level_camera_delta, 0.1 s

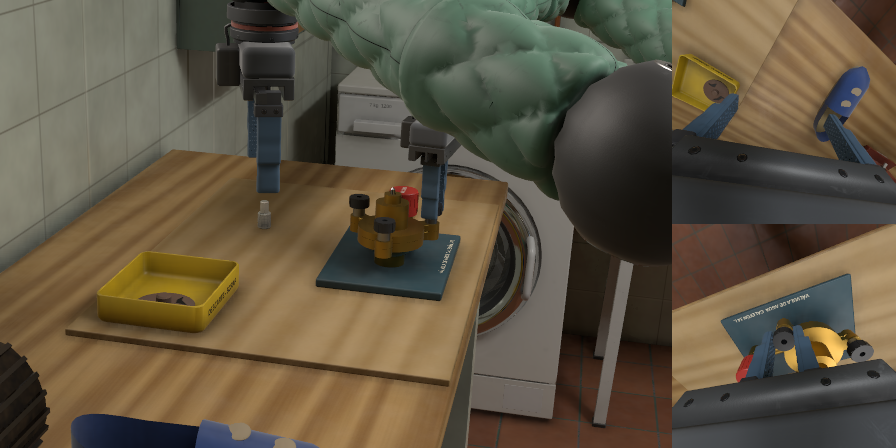R 143 458 1389, 0 100 0, -32 0 -95, 24. L -60 306 1046, 0 100 0, 14 0 -99, 110. Camera 553, 1 33 94, 100 -4 0

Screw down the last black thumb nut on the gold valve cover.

R501500500500496500476
